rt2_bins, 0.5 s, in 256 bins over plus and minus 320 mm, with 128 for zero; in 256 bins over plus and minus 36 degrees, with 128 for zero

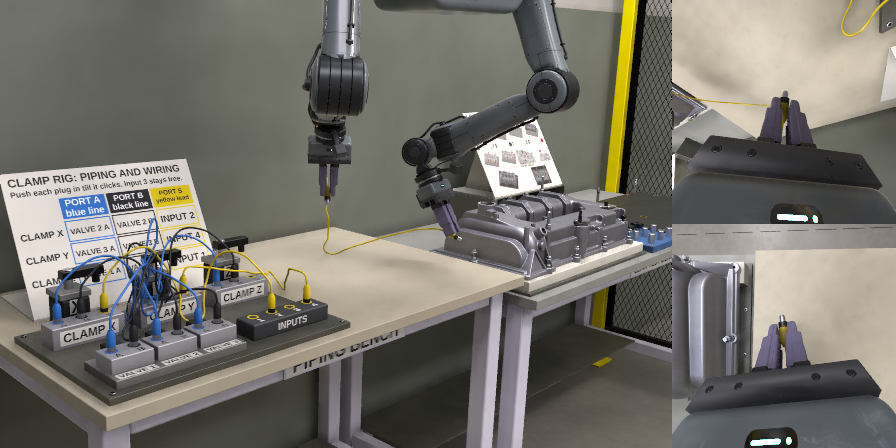R 120 -200 94, -46 -14 -88, -26 97 -1, 12. L 235 105 209, 22 -16 -96, 61 79 1, 12. Base. Camera -1104 1268 537, 73 -65 -22, -66 -75 2

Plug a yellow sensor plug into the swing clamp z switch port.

0 141 127 152 143 61 113 254 122 151 138 122 119 193 254 128 128 128
